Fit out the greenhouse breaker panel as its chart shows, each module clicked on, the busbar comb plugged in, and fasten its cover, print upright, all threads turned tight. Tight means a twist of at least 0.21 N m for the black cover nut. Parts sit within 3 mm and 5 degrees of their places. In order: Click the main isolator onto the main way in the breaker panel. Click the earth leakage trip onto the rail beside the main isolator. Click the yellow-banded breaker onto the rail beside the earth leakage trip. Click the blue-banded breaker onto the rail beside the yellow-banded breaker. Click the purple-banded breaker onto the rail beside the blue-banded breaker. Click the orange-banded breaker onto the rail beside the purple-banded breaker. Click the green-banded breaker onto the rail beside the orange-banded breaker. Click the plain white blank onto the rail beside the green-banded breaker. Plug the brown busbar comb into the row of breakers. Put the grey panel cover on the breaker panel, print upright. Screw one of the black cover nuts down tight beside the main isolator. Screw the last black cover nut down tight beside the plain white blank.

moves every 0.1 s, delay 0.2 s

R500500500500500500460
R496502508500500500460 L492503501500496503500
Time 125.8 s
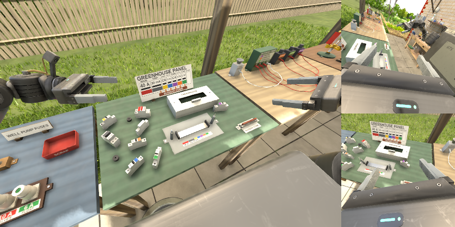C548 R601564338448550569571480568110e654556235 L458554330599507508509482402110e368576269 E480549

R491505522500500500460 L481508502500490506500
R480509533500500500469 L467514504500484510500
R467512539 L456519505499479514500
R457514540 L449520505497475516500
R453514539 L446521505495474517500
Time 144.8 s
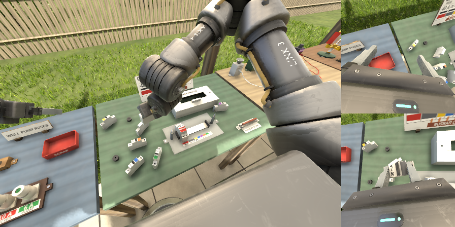C548 R483594344470577556589501546045e534497335 L383584334510577564599500485110e348548241 E480549

R538501505500535499500e473485473
R538502505500535499500e477488477
R538503504500535499500e484495485
R537504502500535499500
R536507501500535499500
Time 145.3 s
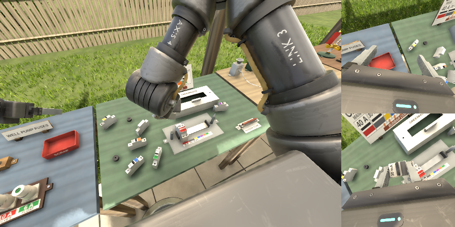C548 R503595347509578562599500485045e521490322 L383584334510577564599500485110e348548240 E480549

R536510501500534499500
R536514501500534499500
R533518499500534500500
R531526498500532500500e504526520
R527534498500529500500e501532520
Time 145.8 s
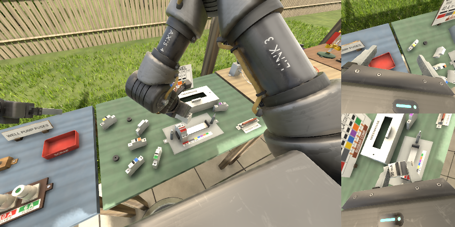C548 R522600347545578545571500430045e522497329 L383584334510577564599500485110e348548240 E480549

R517539498500520500500e498536519
R507539498500511500500
R500532497
R497524497
R498512498
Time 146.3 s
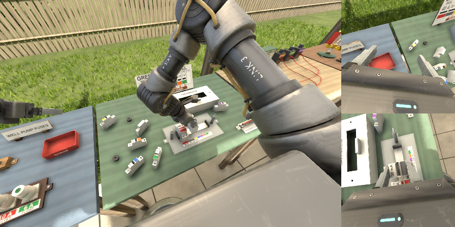C548 R531619346558577524539499408045e521514337 L383584334510577564599500485110e348548240 E480549

hold
hold
hold
hold
hold
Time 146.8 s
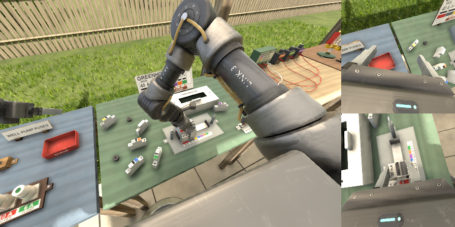C548 R530624346558578525540500408045e520518338 L383584334510577564599500485110e348548240 E480549

hold
hold
R500500500
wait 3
R497501499
R495503498501500500500
R494505498
R496506498
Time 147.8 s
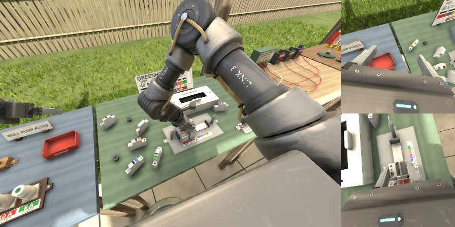C548 R530624345558577525540500408045e518519338 L383584334510577564599500485110e348548241 E480549

R498506499
R500507500
R500508500
R500508500
R500512500
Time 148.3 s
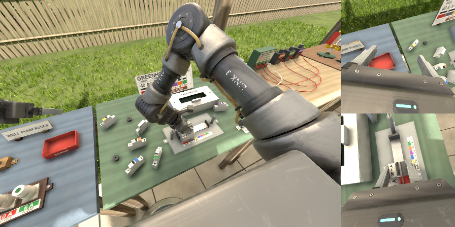C548 R528628345558577525540500408045e517522338 L383584334510577564599500485110e348548241 E480549

R500516500
R500516500499500501500
hold
hold
hold
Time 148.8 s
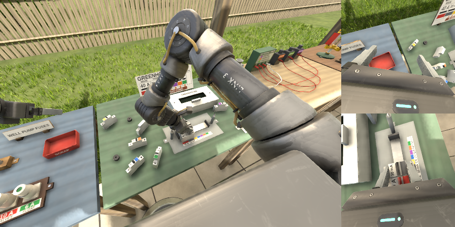C548 R528628346560576526540501408045e515524339 L383584335510576564599500485110e348548241 E480549

R500508500500500501500
R500501500500500500500
R500499500
R500500500501501500512
hold
hold
